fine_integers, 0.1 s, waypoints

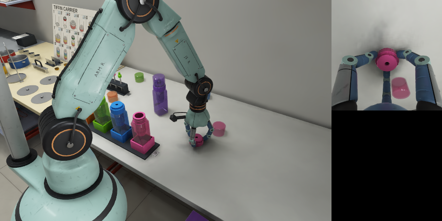R 374 -179 20, 0 0 -100, 98 20 0, 50, tips 0 -32 146, 29 16 146, -29 17 146. Base. Camera -244 -507 671, 64 49 -59, 58 -81 -5
37361,-17902,1999,19825,24354,-11,5000,0,-3210,14623,2893,1643,14649,-2920,1670,14599,0,0,0

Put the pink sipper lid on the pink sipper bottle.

36912,-17319,8518,12243,28904,12,3539,0,-2056,14253,1312,778,14080,-1397,829,14062,-19,19,-3
